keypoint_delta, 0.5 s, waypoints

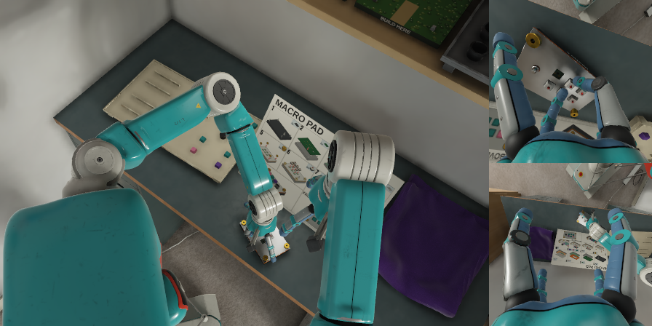R 163 686 269, 0 100 0, -26 0 97, 126, tips 0 -73 123, 72 0 123, 0 72 123, -72 0 123. L 91 1205 435, 0 100 0, -91 0 -41, 15, tips 0 14 123, 91 0 113, 0 -15 123, -90 0 113. Base. Camera 1245, 3 88 48, 100 -4 0

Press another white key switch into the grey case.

R500500500 L501493500513499508485499495t500490500i506500495m500510500r494500495 B500500500
